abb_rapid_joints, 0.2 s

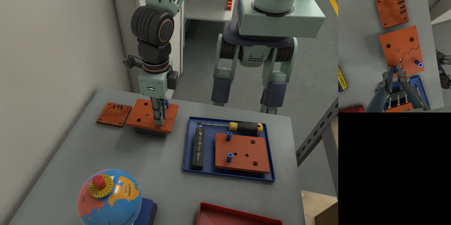R joints 46 49 13 85 -13 46 68, 486 -345 89, 1 -1 -100, -99 10 -1, 12. Torso joints 397. Base. Camera 902 -241 589, -65 -12 -75, -14 99 -3
MoveAbsJ [45.7,48.9,12.8,85.5,-13.3,46.4,67.8], vmax, fine, tool0;
g_MoveTo 11.7;
Set_torso [396.5];
Set_base [0.0,0.0,0.0];

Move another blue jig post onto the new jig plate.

MoveAbsJ [46.6,48.1,14.4,85.8,-14.5,47.3,68.9], vmax, fine, tool0;
g_MoveTo 0.0;
Set_base [-0.1,0.0,0.0];
